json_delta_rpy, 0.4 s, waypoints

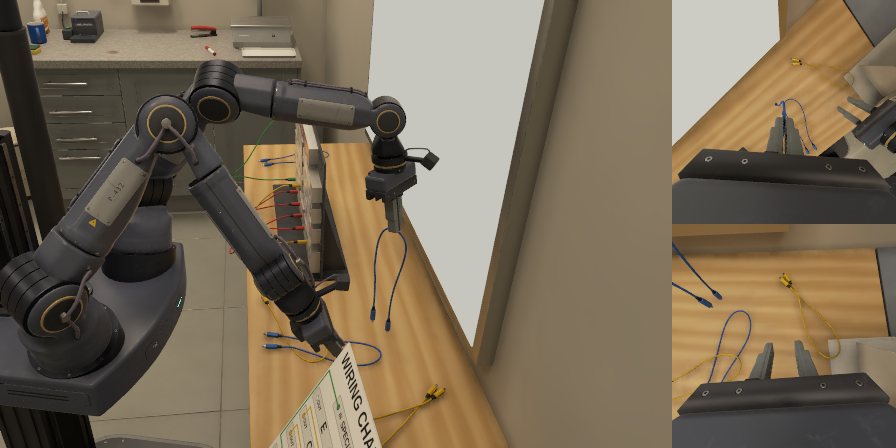R 536 -44 146, 50 17 -85, 32 -95 1, 30. L 621 128 335, 16 -10 -98, -54 -84 0, 3. Base. Camera 595 -918 950, -8 86 -51, 99 11 4

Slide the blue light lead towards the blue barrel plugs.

{"right": {"position": {"x": -0.1, "y": -0.1, "z": 0.1}}, "left": {"position": {"x": 0.0, "y": 0.0, "z": 0.1}, "grip": 0.00}, "base": {"forward": 0.1, "left": -0.2, "turn_left": 0.0}}
